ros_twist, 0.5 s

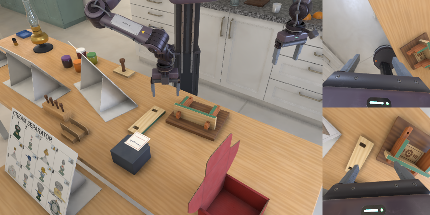R 376 -164 956, 1 0 -100, 8 100 0, 97. L 396 339 1102, 0 0 -100, 22 -98 0, 90. Base. Camera 1306 -225 1666, -76 3 -65, 7 100 -4

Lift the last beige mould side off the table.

right_twist: {linear: {x: -0.047, y: -0.114, z: -0.137}, angular: {x: 0.02, y: 0.02, z: -1.09}}
right_gripper: {position: 0.097}
left_twist: {linear: {x: 0.000, y: -0.001, z: 0.001}, angular: {x: 0.00, y: 0.00, z: 0.00}}
left_gripper: {position: 0.090}
cmd_vel: {linear: {x: 0.000, y: 0.000}, angular: {z: 0.000}}
